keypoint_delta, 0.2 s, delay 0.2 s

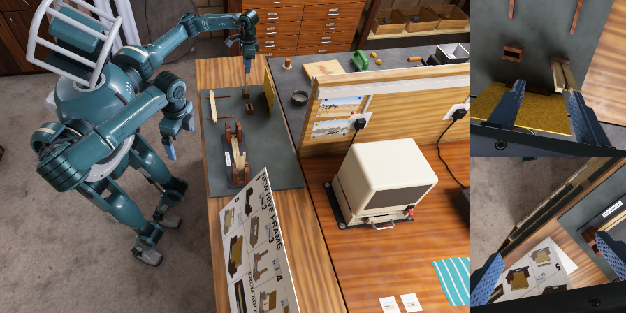R -157 711 601, 0 100 0, 35 0 94, 110. L 53 834 1131, 0 100 0, -13 0 99, 53. Base. Camera 1045, 0 79 61, 100 0 0

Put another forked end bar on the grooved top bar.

R500500500 L503534530501500494498501508 B500500500
